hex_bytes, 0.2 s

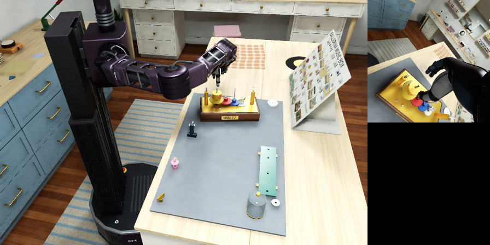R 106 642 1041, 0 100 0, -5 0 100, 46, tips 12 10 104, 20 68 105, 5 69 105, -8 34 55, -18 33 50. Base. Camera 1704, -3 64 77, 100 5 0

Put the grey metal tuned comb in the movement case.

8018087FE8008008006C18008008008008008008008008008008008008008008007AE6DE80F
